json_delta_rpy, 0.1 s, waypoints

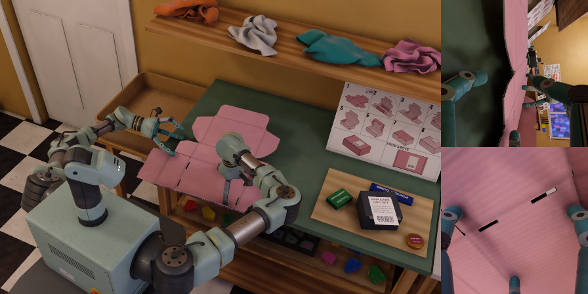R 572 -77 28, 22 4 -97, -63 77 -11, 142, tips 0 -82 146, 72 41 146, -71 41 146. L 644 214 56, 31 -93 -19, 35 -7 93, 97, tips 0 36 146, 42 -25 147, -73 -42 146. Base. Camera -377 -585 1237, 62 37 -69, 52 -85 2

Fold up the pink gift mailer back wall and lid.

{"right": {"position": {"x": 0.3, "y": -0.2, "z": -3.2}, "rotation": {"roll": -0.1, "pitch": 0.2, "yaw": -0.2}, "thumb": {"thumb_x": 0.0, "thumb_y": -0.2, "thumb_z": 0.1}, "index": {"index_x": -1.3, "index_y": -0.2, "index_z": 0.1}, "middle": {"middle_x": 0.1, "middle_y": 0.0, "middle_z": 0.1}}, "left": {"position": {"x": 7.8, "y": -43.0, "z": -1.0}, "rotation": {"roll": 0.0, "pitch": 0.0, "yaw": -0.6}, "thumb": {"thumb_x": 0.0, "thumb_y": 0.4, "thumb_z": -0.3}, "index": {"index_x": 0.1, "index_y": -0.2, "index_z": 0.0}, "middle": {"middle_x": 0.1, "middle_y": 0.0, "middle_z": 0.1}}, "base": {"forward": -0.2, "left": 0.0, "turn_left": 0.0}}
